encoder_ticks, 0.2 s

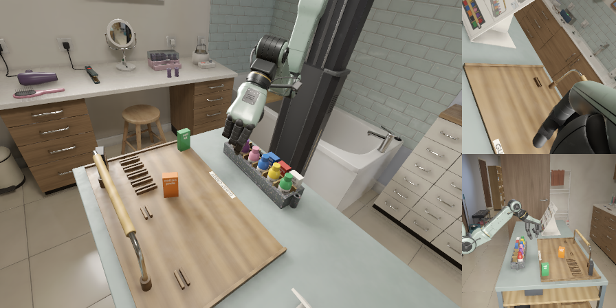R joints -22 9 117 -2 -89 -9, 565 197 155, 6 -10 -99, 89 46 1, 12, tips 19 34 149, 21 78 150, 8 52 89, -13 48 80. Torso joints 774. Base. Camera 966 550 527, -57 -55 -61, -75 65 12
1802,2151,3383,2025,1040,1951,12,19,34,149,21,78,150,8,52,89,-13,48,80,774,0,0,2048

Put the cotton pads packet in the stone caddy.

1865,2189,3312,2123,1070,1815,12,19,34,149,21,77,150,8,52,89,-13,48,80,774,0,0,2048
